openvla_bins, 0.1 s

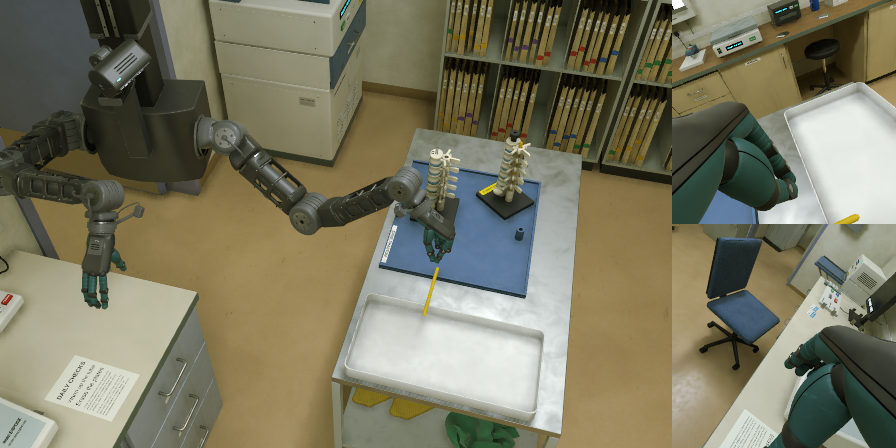R -535 147 1641, 4 71 70, -20 69 -69, 96, tips 15 -12 123, 21 106 124, 4 106 125, -13 107 122. L 265 90 1813, -5 85 52, -97 -16 18, 0, tips 15 -40 124, 17 -51 126, 7 -44 68, -10 -41 61. Base. Camera 1604, -2 -69 -72

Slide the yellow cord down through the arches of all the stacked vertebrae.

128 128 128 128 128 128 255 128 128 128 128 128 128 128 128 128 128 128 128 128 128 128 128 128 128 0 128 129 128 128 128 128 128 128 128 128 128 128 149 124 128
